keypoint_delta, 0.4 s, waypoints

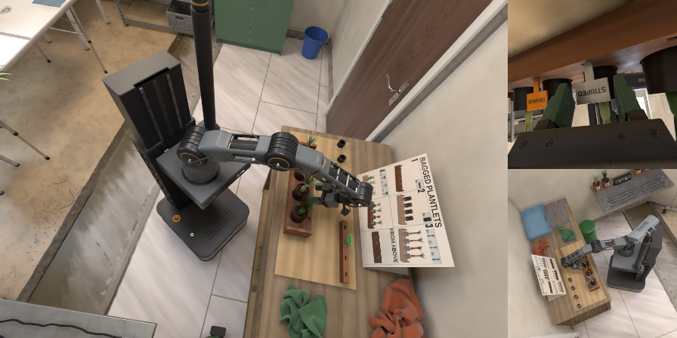R 348 861 363, -61 74 29, -43 0 -90, 55. Base. Camera 965, 10 88 47, 99 -11 0

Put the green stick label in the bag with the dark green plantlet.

R516460481544524502512514505 B500500500
